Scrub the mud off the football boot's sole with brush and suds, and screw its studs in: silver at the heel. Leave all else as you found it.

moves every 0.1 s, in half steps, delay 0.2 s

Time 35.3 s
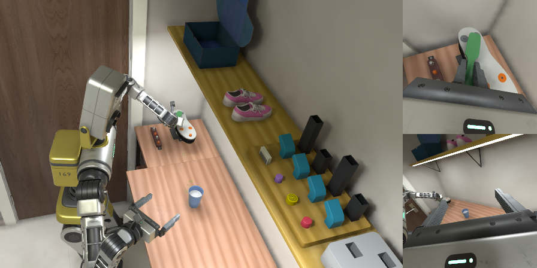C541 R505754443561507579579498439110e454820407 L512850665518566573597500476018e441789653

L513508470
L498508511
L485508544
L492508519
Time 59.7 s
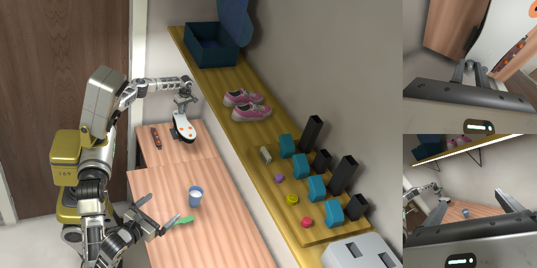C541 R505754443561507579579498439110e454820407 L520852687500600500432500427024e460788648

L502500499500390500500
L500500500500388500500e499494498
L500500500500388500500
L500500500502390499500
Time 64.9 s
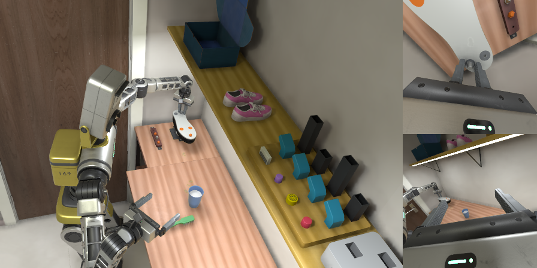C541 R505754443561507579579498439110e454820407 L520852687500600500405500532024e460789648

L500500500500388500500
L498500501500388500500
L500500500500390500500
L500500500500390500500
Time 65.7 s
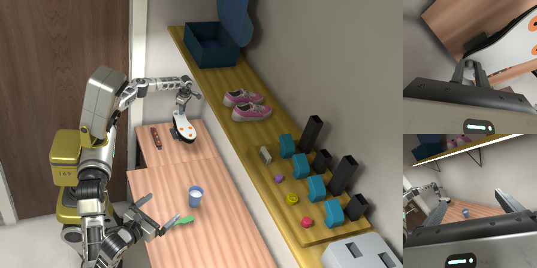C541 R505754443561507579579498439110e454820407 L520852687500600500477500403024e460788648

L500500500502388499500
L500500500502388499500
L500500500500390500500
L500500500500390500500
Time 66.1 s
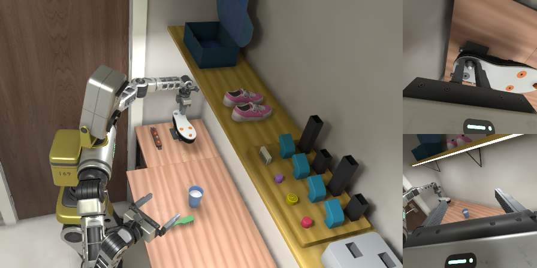C541 R505754443561507579579498439110e454820407 L520852687500600500557500418024e460788648

L500500500500388500500
L500500500500388500500
L500500500500390500500
L500500500500390500500
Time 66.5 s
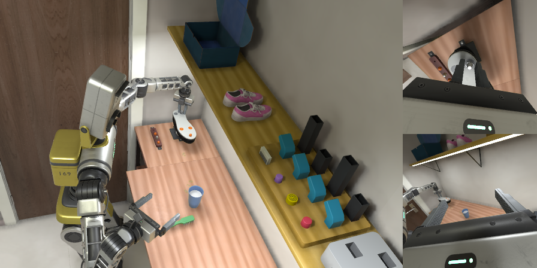C541 R505754443561507579579498439110e454820407 L520852687500600500599500488024e460788648

L500500500500394500500e503492500
L500500500500426500500
L500498500500464500500
L500500500500488500500
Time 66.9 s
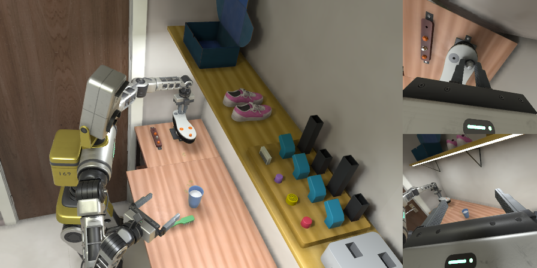C541 R505754443561507579579498439110e454820407 L520852687500600500583500556024e460787648

hold
L500500500500500500500
L500500500500500500476
hold
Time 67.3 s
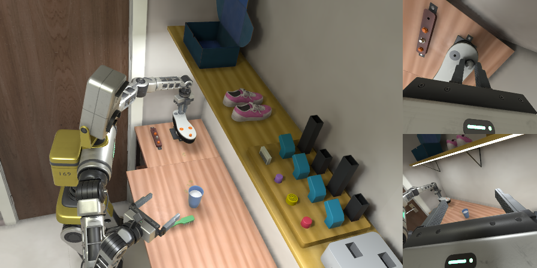C541 R505754443561507579579498439110e454820407 L520852687500600500580500561024e460787648

hold
hold
hold
hold
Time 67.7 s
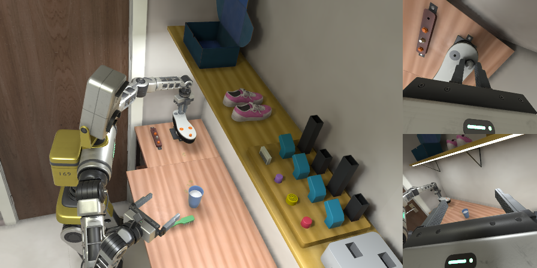C541 R505754443561507579579498439110e454820407 L520852687500600500580500561015e460787648

L500500500500508500500
L500500500500544500500
L500500500500584500500
L500500500500604500500
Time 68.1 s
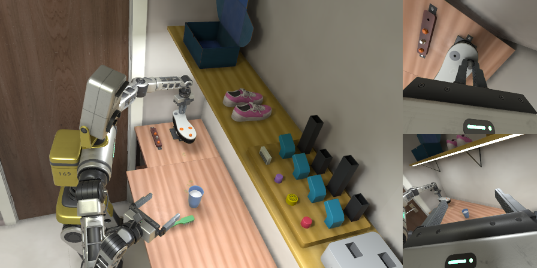C541 R505754443561507579579498439110e454820407 L520852687500600500587500549015e460787648

L500500500500606500500
L500500500500606500500
L500500500498608501500
L501500502498608501500
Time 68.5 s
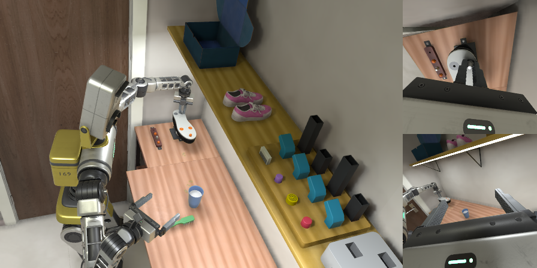C541 R505754443561507579579498439110e454820407 L520852687500600500596500473015e460788648

L501500502500606500500
L501500502500606500500
L500500500500608500500
L500500500500608500500
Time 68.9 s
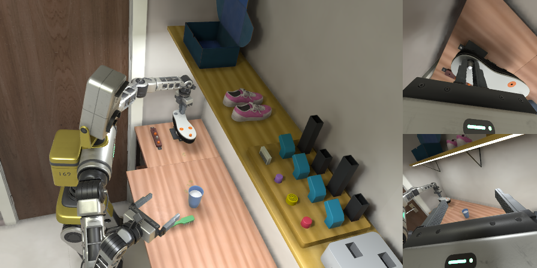C541 R505754443561507579579498439110e454820407 L520852687500600500547500412015e460788648

L502500499500606500500
L502500499500606500500
L502500499500608500500
L502500499500608500500
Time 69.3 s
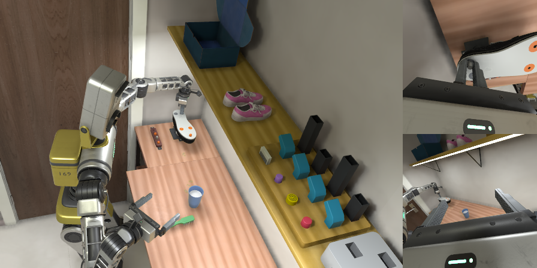C541 R505754443561507579579498439110e454820407 L520852687500600500468500405014e460788648

L502500499500606500500
L502500499500606500500
L502500499500608500500
L502500499500608500500
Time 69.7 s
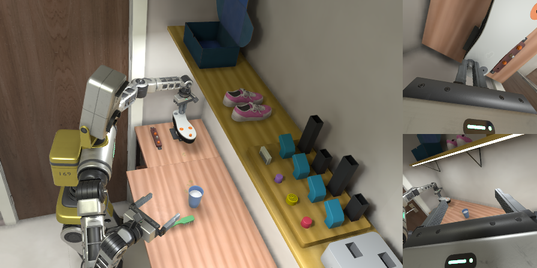C541 R505754443561507579579498439110e454820407 L520852687500600500410500457015e460789648

L502500499500608500500
L502500499500606500500
L500500500500600500500e498492501
L500500500500562500500
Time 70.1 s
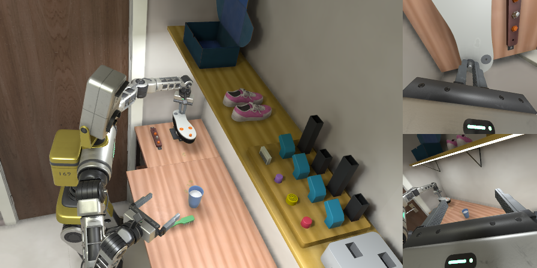C541 R505754443561507579579498439110e454820407 L520852687500600501407499536015e460789648

L500500500500524500500
hold
hold
L500500500500506500511
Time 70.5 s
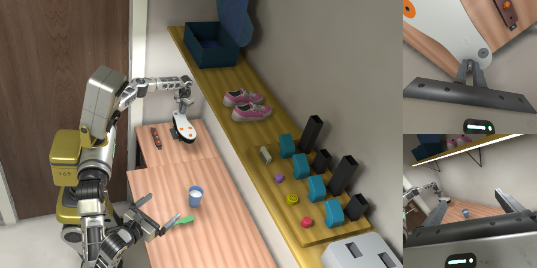C541 R505754443561507579579498439110e454820407 L520852687500600501419500558015e460788648

hold
hold
hold
L500498500
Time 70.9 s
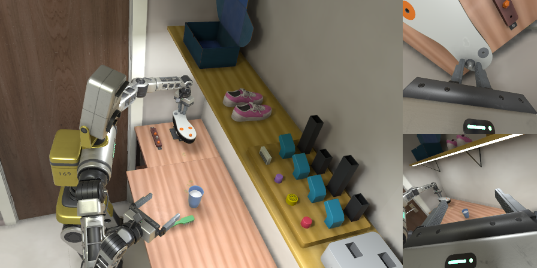C541 R505754443561507579579498438110e454820407 L520852687500600501420500560026e460788648

L500482500
L498464497500494500500
L486462488500466500500
L473470478500436500500
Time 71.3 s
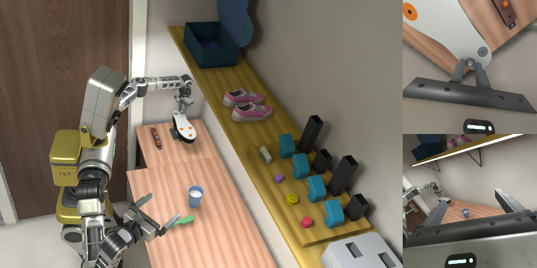C541 R505754443561507579579498439110e454820407 L520848687500600501419500559026e459786648

L464484472500414500500
L460494467500404500500
L459500466500400500500
L459500466499398498500
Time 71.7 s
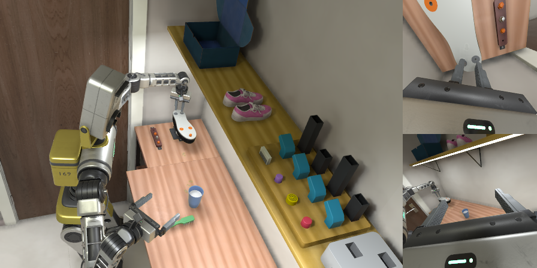C541 R505754443561507579579498439110e454820407 L513844681500600501400500504026e447784653

L459500466499400498500
L459502466498400501500
L460506467498398501500
L464510469499398498500
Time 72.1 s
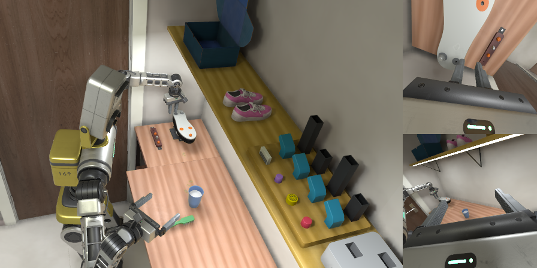C541 R505754443561507579579498439110e454820407 L504844673500600501425500434026e435783654

L468522474499400498500
L473534478500400500500
L477542480498400501500
L478544481500400500500
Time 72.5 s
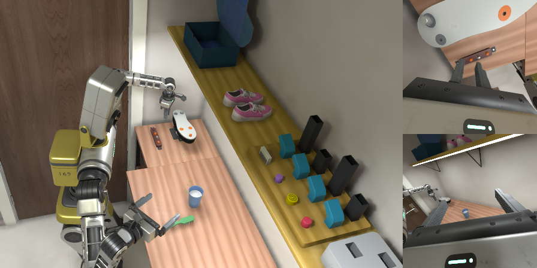C541 R505754443561507579579498439110e454820407 L497849667500600500491500400026e427782655

L477546482500400500500
L477546482500400500500
L478544481500400500500
L478546481500402500500
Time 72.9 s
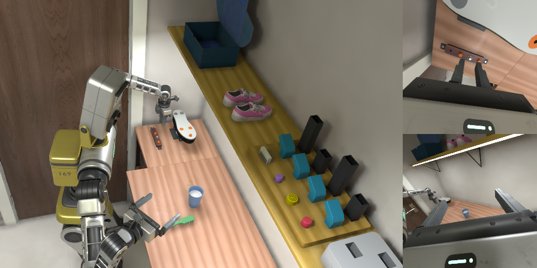C541 R505754443561507579579498439110e454820407 L492859663500600500561500421026e424782654

L481552484500410500500
L486554488500426500500
L491550492500458500500
L496538498500486500500
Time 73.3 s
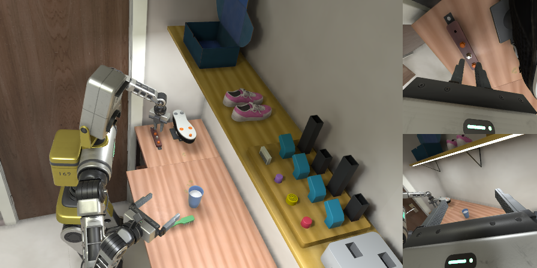C541 R505754443561507579579498439110e454820407 L488870659500600500597500475026e424782654

L498522501
hold
hold
hold
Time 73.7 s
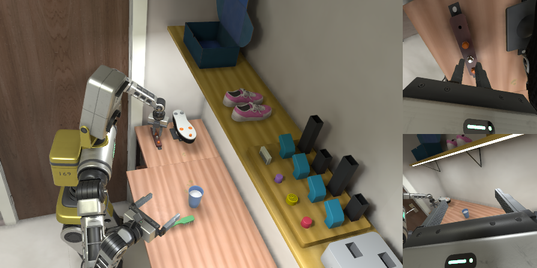C541 R505754443561507579579498439110e454820407 L487876659500600500598500481026e426783655

hold
L500510500
L502522499
L502530499
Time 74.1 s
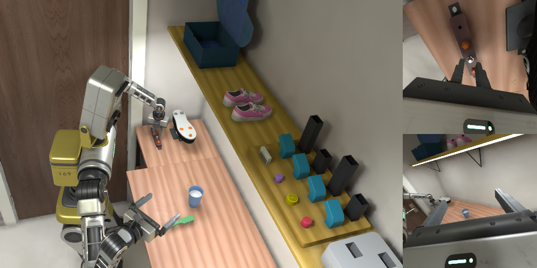C541 R505754443561507579579498439110e454820407 L487876659500600500598500481026e426783655

L500530500
L500524500
L500514500
hold
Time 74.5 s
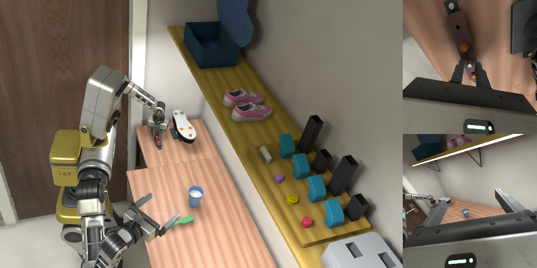C541 R505754443561507579579498439110e454820407 L487882659500600500598500481026e429786654

hold
L500500500500500500475
hold
hold
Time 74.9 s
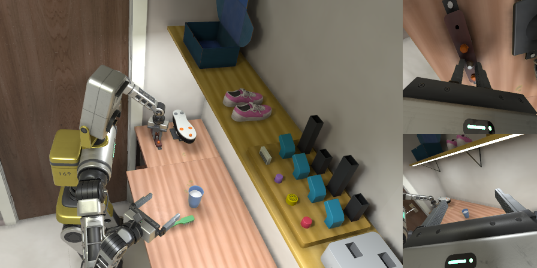C541 R505754443561507579579498439110e454820407 L487883659500600500598500481020e429786654

hold
hold
hold
L500490500
